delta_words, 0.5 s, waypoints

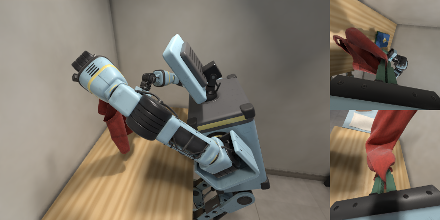R -172 558 903, -35 64 -68, -90 -43 4, 8. L -248 333 724, 8 70 71, 9 -71 70, 3. Base. Camera 1650, 0 54 84, 100 -1 0

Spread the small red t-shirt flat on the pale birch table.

R right 0 open 47 L right 0 close 3 B500500500
